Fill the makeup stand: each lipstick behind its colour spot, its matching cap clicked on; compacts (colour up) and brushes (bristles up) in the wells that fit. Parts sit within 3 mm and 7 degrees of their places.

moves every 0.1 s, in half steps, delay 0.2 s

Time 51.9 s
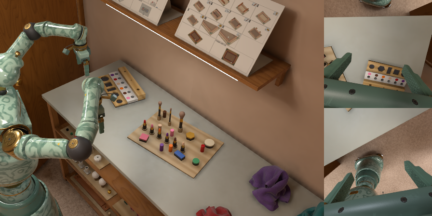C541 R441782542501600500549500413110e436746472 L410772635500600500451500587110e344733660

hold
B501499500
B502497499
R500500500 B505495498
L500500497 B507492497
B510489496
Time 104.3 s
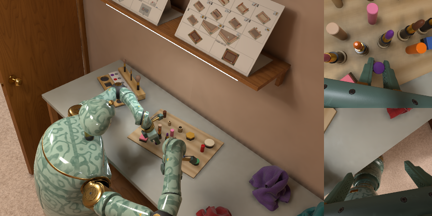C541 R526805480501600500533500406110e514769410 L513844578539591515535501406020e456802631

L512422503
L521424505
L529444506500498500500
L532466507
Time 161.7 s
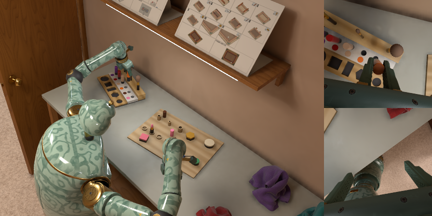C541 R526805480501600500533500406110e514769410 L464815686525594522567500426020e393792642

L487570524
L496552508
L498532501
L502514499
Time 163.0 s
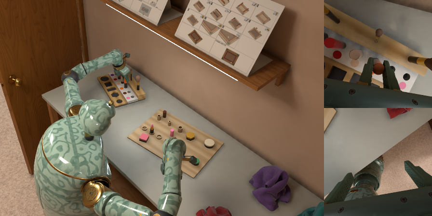C541 R526805480501600500533500406110e514769410 L461832693525594523567500426020e389793640

L500512500
L498510501
L497510500
L499510498
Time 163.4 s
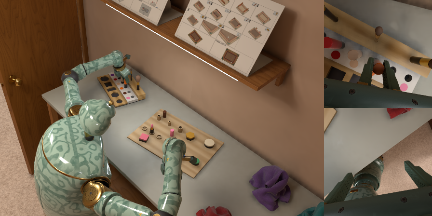C541 R526805480501600500533500406110e514769410 L461834693524594523567501426020e388793640

L499512498
L500510500
L500510500
L500510500
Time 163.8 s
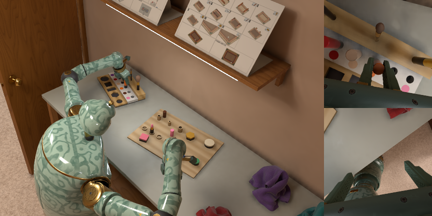C541 R526805480501600500533500406110e514769410 L460837693524594523567501426020e388793640

hold
hold
hold
L500500500500500500500
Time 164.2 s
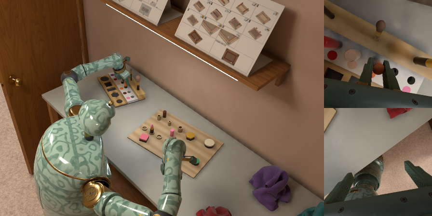C541 R526805479501600500533500406110e514769410 L461838693524594524567501426020e388793640

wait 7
L500500500500500500510
hold
hold
hold
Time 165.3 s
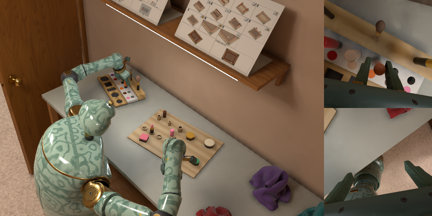C541 R526805480501600500533500406110e514769410 L461838693524594524567501426030e388793640

hold
hold
hold
L497486500
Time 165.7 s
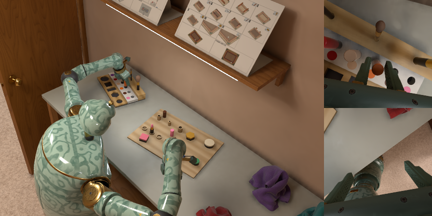C541 R526805480501600500533500406110e514769410 L461838693524594524567501426030e388793640

L497470500
L499442498
L502418496
L511402487
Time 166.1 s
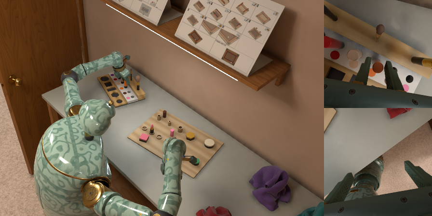C541 R526805480501600500533500406110e514769410 L461832693524594524567501426030e389793640

L525400473
L540412457
L554428444500502500503
L567452432
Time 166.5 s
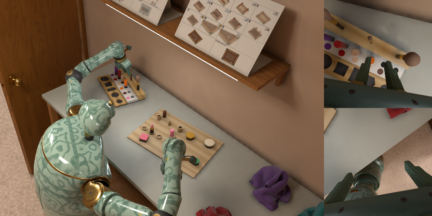C541 R526805480501600500533500406110e514769410 L465812688525594524567501426030e396792642

L576478424
L578500420500502500500
L576514421500504500504
L573528423
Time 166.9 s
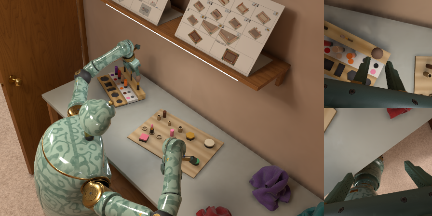C541 R526805479501600500533500406110e514769410 L481806673525594524566501425033e408793644

L573540423497504500500e542506500
L571546424499504498500
L570546426499504498500
L570548426500504500500
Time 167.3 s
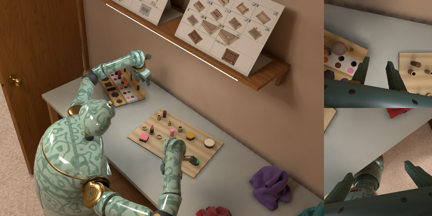C541 R526805480501600500533500406110e514769410 L496814658526594523565501424037e418794644

L571546427499504498503
L571546427499504498500
L568546430
L557544439500504500500
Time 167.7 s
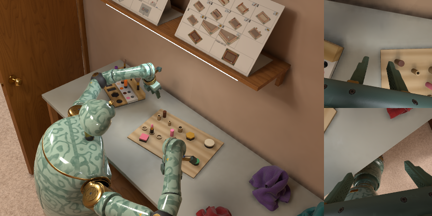C541 R526805480501600500533500406110e514769410 L512824643526594522563501422040e431798642

L545542453
L526532471
L513522484
L503510493
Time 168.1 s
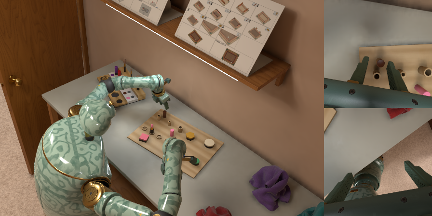C541 R526805479501600500533500406110e514769410 L522833633526594522561501421040e441802639

L500502497
L500498500
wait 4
L498498501
hold
L497498500
hold
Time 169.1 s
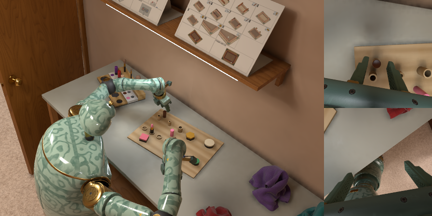C541 R526805479501600500533500406110e514769410 L522834632527594522561501421040e441803639

hold
L498522501
L497544502
L497552502
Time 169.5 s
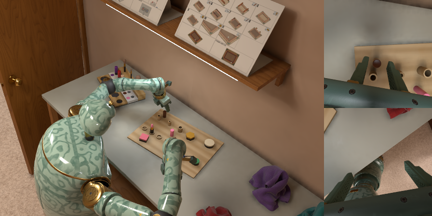C541 R526805479501600500533500406110e514769410 L522835632527594521561501421040e441803639

L497546500
L499530498
L499514498
L500504500
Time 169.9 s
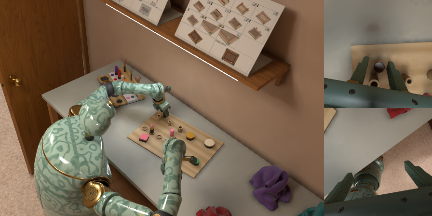C541 R526805479501600500533500406110e514769410 L522845632527594522561501421040e439808639

hold
hold
L499498498499500498460
hold
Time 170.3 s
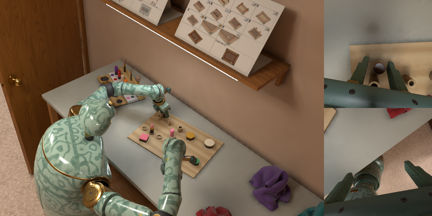C541 R526805479501600500533500406110e514769410 L522846632527594522561501421040e439808639

hold
hold
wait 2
L500486500
L499468498
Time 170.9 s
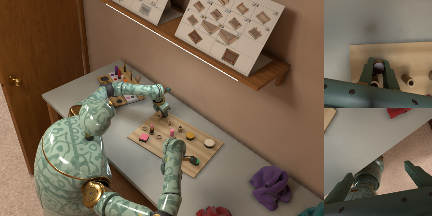C541 R526805479501600500533500406110e514769410 L522846632527594521561500421020e439808639

L499446488500502500500
L500432476501504502500
L506438449501508502500
L510452424500512500500
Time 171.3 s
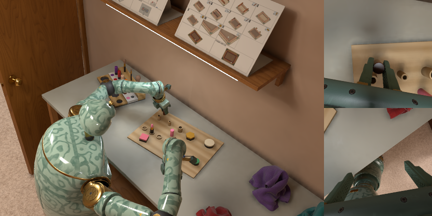C541 R526805480501600500533500406110e514769410 L522836630527594521560500420020e441804639

L511468406500514500500
L512476396500516500500
L511478389500520500500
L511480389500520500500
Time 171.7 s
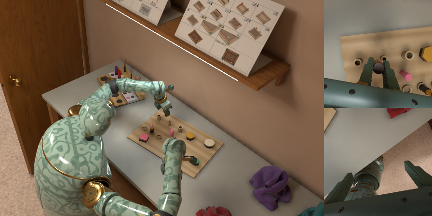C541 R526805480501600500533500406110e514769410 L525828612529594519552501415020e449799635

L513480390500520500500
L512480393500520500500
L510488404498518501500
L507498424498514501500
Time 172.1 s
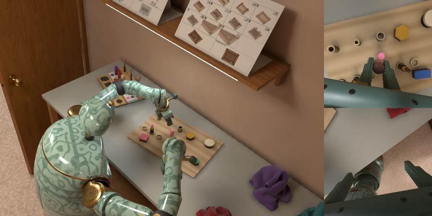C541 R526805480501600500533500406110e514769410 L528824589532594515539501408020e461795628

L504506450499510498500
L502510472499506498500
L499508488
hold
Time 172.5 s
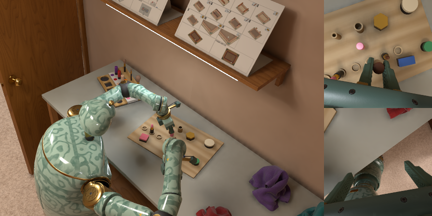C541 R526805479501600500533500406110e514769410 L530825578533594512532501405020e467794623

L500500500
hold
L502500499
L513500493
L525502487
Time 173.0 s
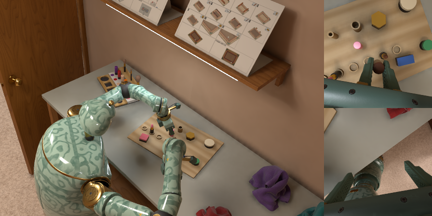C541 R526805479501600500533500406110e514769410 L530826577533594511532500405020e467795623

L528506485
L522510487
L514518492
L505528497
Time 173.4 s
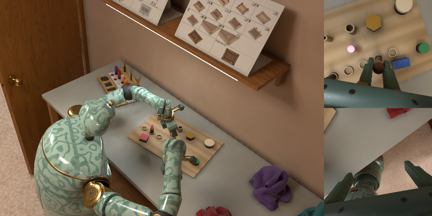C541 R526805479501600500533500406110e514769410 L535827575532594511532501405020e471796619

L500538500
L497544500
L500540500
L500534500
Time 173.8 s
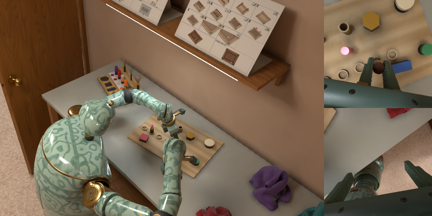C541 R526805479501600500533500406110e514769410 L536835574533594511532500405020e471801619

L499526498
L497528500500500500500e496526498
hold
L500524500
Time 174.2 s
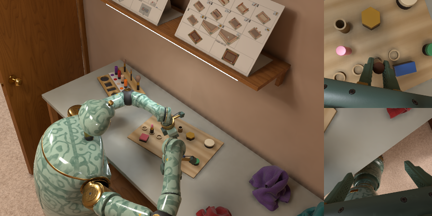C541 R525805479501600500533500406110e514769410 L536838574535593512532500405020e470805619

L500510500
L500490500
L500464500
L498436501
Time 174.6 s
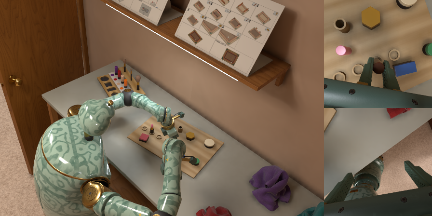C541 R526805479501600500533500406110e514769410 L536838574533594512532500405020e470804619

L497420500
L497420500
L499434498
L500454500
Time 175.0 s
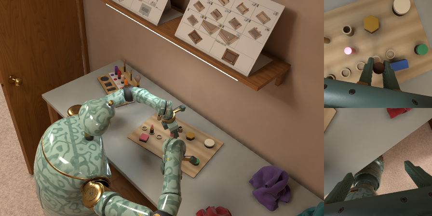C541 R526805479501600500533500406110e514769410 L536823574533594511532500405020e471793618

L500476500
hold
hold
L497498500
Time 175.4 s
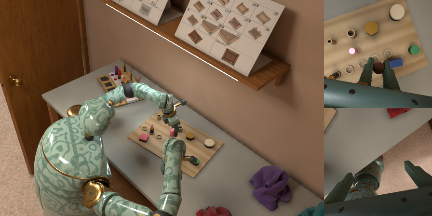C541 R526805479501600500533500406110e514769410 L536817574533594511532500405020e472789618

L496498501
L491498511
L484498526
L469496549500496500500
L455494571500494500500
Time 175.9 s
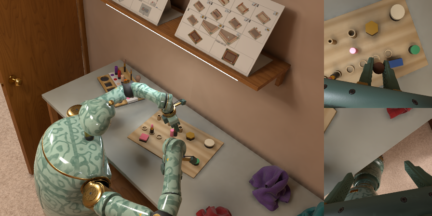C541 R526805479501600500533500406110e514769410 L535817576533594511532500405020e470789620

L446492586500494500500
L442492591501492502500
L440490595501490502500
L440490595500490503500e419510548
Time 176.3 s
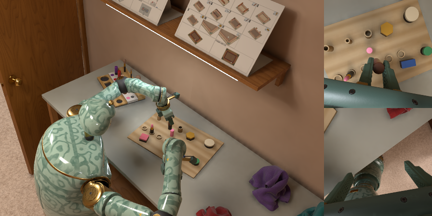C541 R526805480501600500533500406110e514769410 L525816590533593513535500406020e456789631

L440492595498490501500
L441492596501488502500
L439492597501488502500
L440490595501488502500
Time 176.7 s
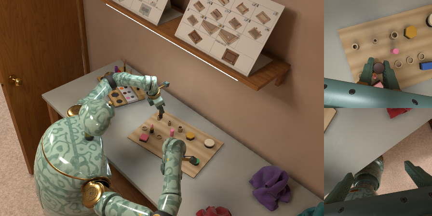C541 R526805480501600500533500406110e514769410 L513814610532594514542500409020e439791640

L440492595500488500500
L441492593500488500500
L440492595501488502500
L440490595501488502500
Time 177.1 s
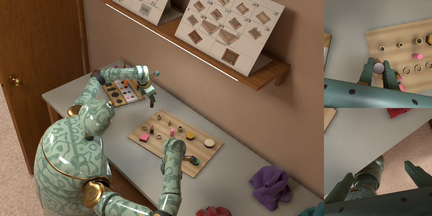C541 R526805480501600500533500406110e514769410 L500812630530594517550500413020e421792644

L440490595500488500500
L441492593500490500500
L440492595501490502500
L440492595501490502500
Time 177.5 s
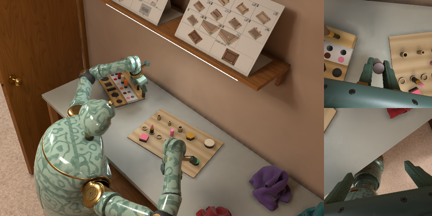C541 R526805479501600500533500406110e514769410 L487811649528594519557500418020e407793644

L441492593503492500500
L443494589502494499500
L450504578
L461520562500496500500
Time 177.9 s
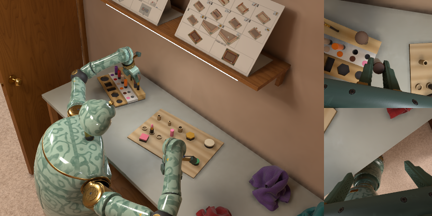C541 R526805480501600500533500406110e514769410 L475809669526594521561501421020e398792643

L473550541
L483574524
L491580511
L496572505
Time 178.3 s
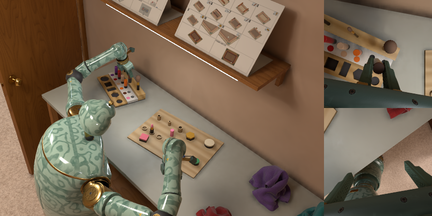C541 R526805480501600500533500406110e514769410 L467816680526594522563501422020e391792641

L500552500
L500532500
L497514500
L499502498
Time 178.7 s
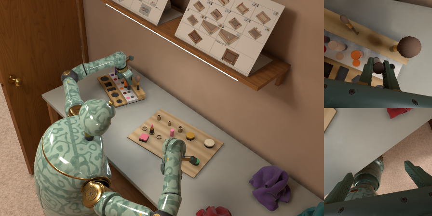C541 R526805480501600500533500406110e514769410 L466830681526594522563501422020e388792640

hold
hold
hold
hold
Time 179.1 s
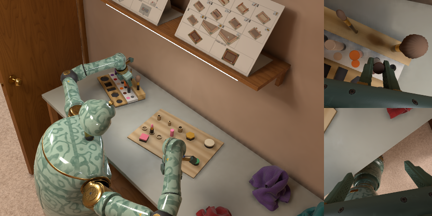C541 R526805480501600500533500406110e514769410 L466831681526594522563501422020e388792640

L500502500
L500504500
L500508500
L499510498
L499510498
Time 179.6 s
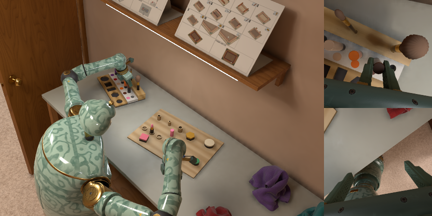C541 R526805480501600500533500406110e514769410 L467832681526594522563501422020e388792640

L500510500
L500512500
L499512498
L497510500
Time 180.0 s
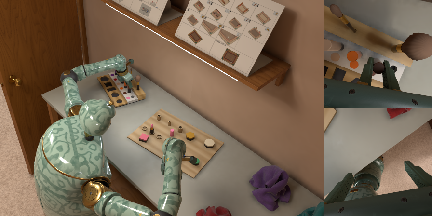C541 R526805480501600500533500406110e514769410 L467835681526594522563501422020e388792640

L498510501
L500510500
L500510500
L499506498
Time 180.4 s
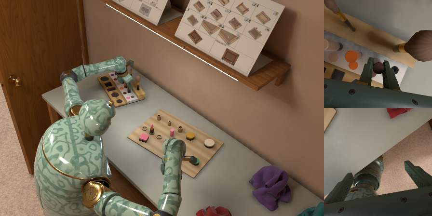C541 R526805480501600500533500406110e514769410 L466837682526594522563501422020e387792640

hold
hold
hold
L500502500501500502510
hold
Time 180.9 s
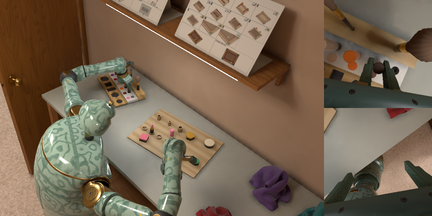C541 R526805479501600500533500406110e514769410 L466838681526594522563501422020e387792640

L500500500500500500500
L497498500
L497498500
hold
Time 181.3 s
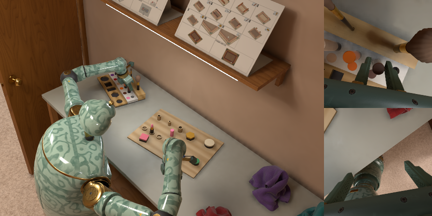C541 R526805480501600500533500406110e514769410 L466838681526594522563501422030e387792640

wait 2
L500486500
L500468500
L499440498
L499416498
